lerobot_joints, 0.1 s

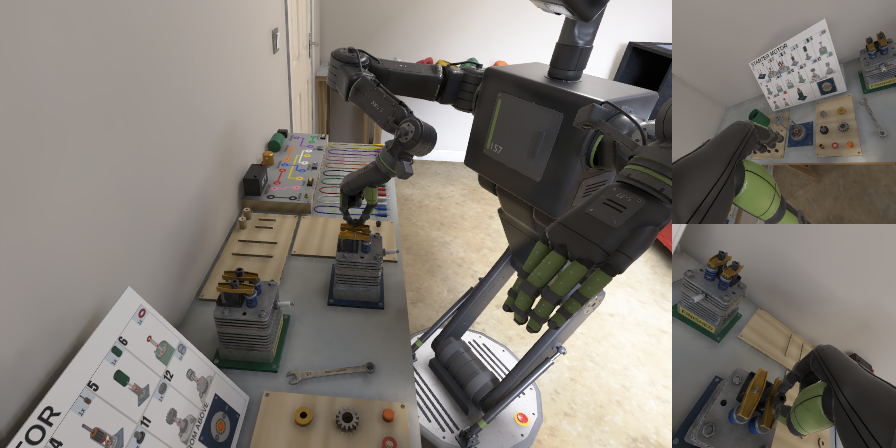R joints 99 25 -104 122 63 -101 130, 424 -93 177, 1 1 -100, 83 -55 0, 1, tips 13 36 124, 16 59 125, 7 45 63, -11 43 56, -22 42 51. L joints 54 70 -16 123 76 -103 37, 405 345 339, 0 0 -100, -100 0 0, 96, tips 15 12 123, 21 -106 124, 4 -106 125, -13 -107 122, -28 -104 102. Torso joints 443. Base. Camera 780 531 652, -36 -74 -56, -90 43 2
{"right_j1.pos": 99.2, "right_j2.pos": 25.3, "right_j3.pos": -103.6, "right_j4.pos": 122.0, "right_j5.pos": 62.8, "right_j6.pos": -101.0, "right_j7.pos": 129.8, "right_grip.pos": 1, "right_thumb_x.pos": 13.4, "right_thumb_y.pos": 35.8, "right_thumb_z.pos": 123.6, "right_index_x.pos": 15.8, "right_index_y.pos": 59.3, "right_index_z.pos": 125.1, "right_middle_x.pos": 6.7, "right_middle_y.pos": 44.9, "right_middle_z.pos": 62.8, "right_ring_x.pos": -10.5, "right_ring_y.pos": 43.0, "right_ring_z.pos": 55.6, "right_little_x.pos": -22.0, "right_little_y.pos": 41.8, "right_little_z.pos": 50.9, "left_j1.pos": 54.5, "left_j2.pos": 70.5, "left_j3.pos": -15.5, "left_j4.pos": 123.1, "left_j5.pos": 75.8, "left_j6.pos": -102.5, "left_j7.pos": 37.2, "left_grip.pos": 100, "left_thumb_x.pos": 15.0, "left_thumb_y.pos": 12.0, "left_thumb_z.pos": 123.1, "left_index_x.pos": 21.1, "left_index_y.pos": -105.7, "left_index_z.pos": 124.2, "left_middle_x.pos": 4.0, "left_middle_y.pos": -106.2, "left_middle_z.pos": 125.3, "left_ring_x.pos": -12.6, "left_ring_y.pos": -106.9, "left_ring_z.pos": 121.5, "left_little_x.pos": -28.2, "left_little_y.pos": -104.4, "left_little_z.pos": 102.2, "t1.pos": 443.4, "forward.pos": 0.0, "left.pos": 0.0, "turn_left.pos": 0.0}

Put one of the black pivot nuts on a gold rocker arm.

{"right_j1.pos": 102.7, "right_j2.pos": 19.7, "right_j3.pos": -107.7, "right_j4.pos": 116.9, "right_j5.pos": 71.6, "right_j6.pos": -102.7, "right_j7.pos": 143.4, "right_grip.pos": 0, "right_thumb_x.pos": 18.6, "right_thumb_y.pos": 48.5, "right_thumb_z.pos": 119.7, "right_index_x.pos": 17.8, "right_index_y.pos": 46.9, "right_index_z.pos": 120.7, "right_middle_x.pos": 6.7, "right_middle_y.pos": 45.0, "right_middle_z.pos": 62.7, "right_ring_x.pos": -10.7, "right_ring_y.pos": 43.3, "right_ring_z.pos": 55.3, "right_little_x.pos": -21.4, "right_little_y.pos": 41.1, "right_little_z.pos": 51.0, "left_j1.pos": 54.1, "left_j2.pos": 70.6, "left_j3.pos": -15.4, "left_j4.pos": 123.3, "left_j5.pos": 75.8, "left_j6.pos": -102.2, "left_j7.pos": 37.3, "left_grip.pos": 100, "left_thumb_x.pos": 15.0, "left_thumb_y.pos": 12.0, "left_thumb_z.pos": 123.1, "left_index_x.pos": 21.1, "left_index_y.pos": -105.6, "left_index_z.pos": 124.2, "left_middle_x.pos": 4.0, "left_middle_y.pos": -106.2, "left_middle_z.pos": 125.3, "left_ring_x.pos": -12.6, "left_ring_y.pos": -106.9, "left_ring_z.pos": 121.5, "left_little_x.pos": -28.2, "left_little_y.pos": -104.4, "left_little_z.pos": 102.2, "t1.pos": 445.0, "forward.pos": 0.0, "left.pos": 0.1, "turn_left.pos": 0.0}
